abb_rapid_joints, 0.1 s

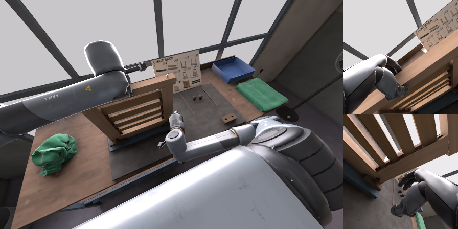R joints 16 54 -75 127 -28 -100 84, 411 -202 170, 22 -46 -86, 94 -14 32, 57, tips 17 10 124, 27 83 125, 6 83 125, -13 41 66. L joints 73 46 -65 122 48 -92 87, 537 -9 394, 0 -2 -100, -100 1 0, 32, tips 17 -21 124, 26 -70 125, 6 -70 124, -15 -70 121. Torso joints 800. Base. Head -24 55. Camera 116 -28 744, 52 -23 -82, -41 -91 0
T_ROB_R: MoveAbsJ [16.3,54.0,-75.3,126.9,-27.8,-100.4,84.1], vmax, fine, tool0;
T_ROB_R: g_MoveTo 56.9;
T_ROB_R: Set_thumb [16.6,9.9,123.6];
T_ROB_R: Set_index [26.9,83.3,124.7];
T_ROB_R: Set_middle [5.6,83.3,124.6];
T_ROB_R: Set_ring [-13.1,40.5,66.5];
T_ROB_L: MoveAbsJ [72.7,45.5,-65.2,121.7,48.2,-91.9,86.6], vmax, fine, tool0;
T_ROB_L: g_MoveTo 32.0;
T_ROB_L: Set_thumb [17.1,-21.3,123.6];
T_ROB_L: Set_index [25.6,-69.7,124.8];
T_ROB_L: Set_middle [5.6,-69.9,124.5];
T_ROB_L: Set_ring [-14.6,-69.8,121.0];
Set_torso [800.2];
Set_base [0.0,0.0,0.0];
Set_head [-23.9,55.0];

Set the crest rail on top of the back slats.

T_ROB_R: MoveAbsJ [15.7,57.7,-71.7,127.5,-24.0,-95.9,85.0], vmax, fine, tool0;
T_ROB_R: g_MoveTo 47.6;
T_ROB_R: Set_thumb [16.6,14.6,123.6];
T_ROB_R: Set_index [26.9,78.7,124.7];
T_ROB_R: Set_middle [5.6,78.7,124.5];
T_ROB_R: Set_ring [-13.3,40.5,66.6];
T_ROB_L: MoveAbsJ [72.7,45.3,-65.3,121.5,48.2,-91.9,86.6], vmax, fine, tool0;
T_ROB_L: g_MoveTo 19.1;
T_ROB_L: Set_thumb [17.1,-20.3,123.6];
T_ROB_L: Set_index [25.6,-70.7,124.8];
T_ROB_L: Set_middle [5.6,-70.9,124.5];
T_ROB_L: Set_ring [-14.6,-70.8,121.0];
